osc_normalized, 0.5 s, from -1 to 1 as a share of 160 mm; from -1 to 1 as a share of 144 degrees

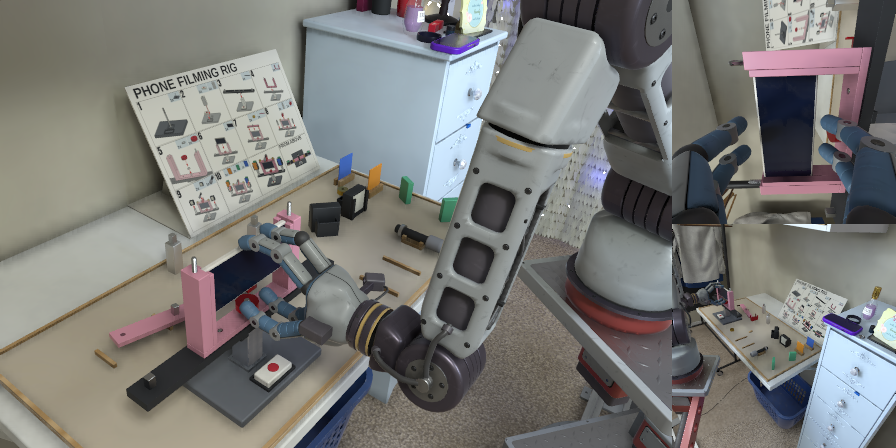R 842 -37 1008, 63 -78 0, 0 0 -100, 81, tips 19 -48 147, 18 49 146, -18 49 146, -18 -48 147. Base. Camera 940 519 1429, -28 -80 -52, -96 28 7

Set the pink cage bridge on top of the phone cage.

[-0.054, 0.067, -0.002, 0.000, 0.000, 0.000, -0.29, 0.000, 0.000, 0.000, 0.000, 0.000, 0.000, 0.000, 0.000, 0.000, 0.000, 0.000, 0.000, 0.000, 0.000, 0.000]
